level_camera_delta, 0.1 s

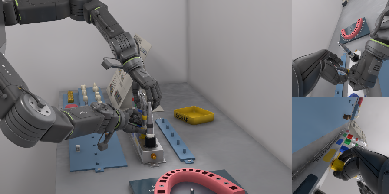R -11 458 1380, 90 41 17, -19 0 98, 22, tips 13 22 104, 21 58 106, 6 56 105, -8 34 50, -18 33 45. L -18 382 1380, -1 100 2, -72 -2 69, 30, tips 12 -18 104, 18 -60 106, 3 -60 106, -11 -61 102, -23 -62 92. Base. Camera 514, -1 25 97, 100 3 0

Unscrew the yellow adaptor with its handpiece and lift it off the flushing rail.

R499500500500485500485t502520493i498488497m499490496r500500499l500501499 L503499499498553500498t500497500i500503500m500503500r500502500l500502500 B500500500
